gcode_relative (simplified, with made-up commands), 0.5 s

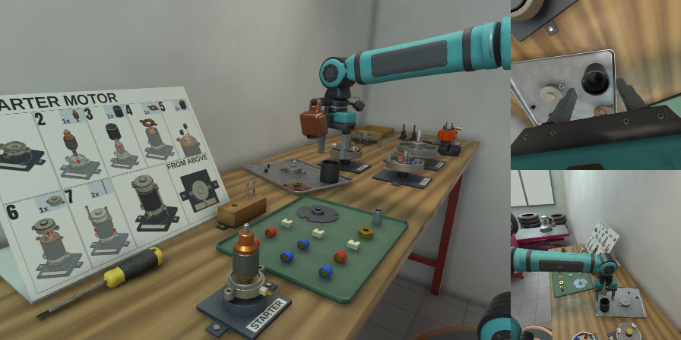R 536 -199 93, 0 0 -100, -87 50 0, 72. Camera 387 825 339, 34 -90 -29, -93 -36 3

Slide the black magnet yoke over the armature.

G91 G1 X0.6 Y0.3 Z-37.0
